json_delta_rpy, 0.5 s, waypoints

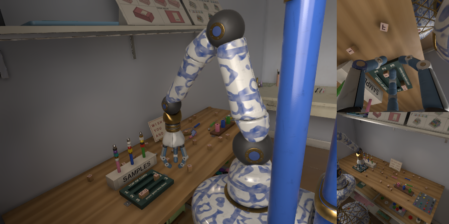R 361 13 77, 1 3 -100, -58 82 2, 31, tips 0 -24 146, 20 12 147, -21 11 147. Base. Camera -132 547 546, 65 -69 -32, -74 -66 -9

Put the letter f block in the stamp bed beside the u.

{"arm": {"position": {"x": -9.6, "y": -78.3, "z": -9.7}, "rotation": {"roll": -1.5, "pitch": -0.1, "yaw": 17.9}, "thumb": {"thumb_x": 0.0, "thumb_y": 0.7, "thumb_z": 0.1}, "index": {"index_x": -0.1, "index_y": 0.0, "index_z": 0.0}, "middle": {"middle_x": 0.1, "middle_y": 0.0, "middle_z": 0.0}}, "base": {"forward": 0.0, "left": -0.1, "turn_left": 0.0}}
